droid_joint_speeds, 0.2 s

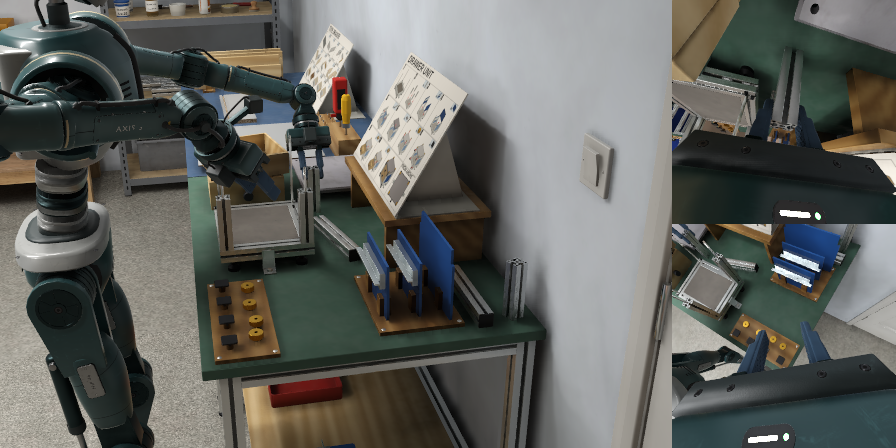R joints 58 111 -58 135 111 -44 -20, 354 -322 1151, 49 42 -76, 65 -76 0, 46. L joints 66 45 -82 47 120 -73 82, 549 329 922, 1 -57 -82, 100 2 0, 30. Torso joints 507. Base. Camera 239 -1580 1641, 17 90 -41, 98 -20 -2

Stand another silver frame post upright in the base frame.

[0.00, 0.00, 0.00, 0.00, 0.00, 0.00, 0.00, 0.59, 0.00, 0.00, 0.00, 0.00, 0.00, 0.00, 0.00, 1.00, 0.000, 0.000, 0.000, 0.00]
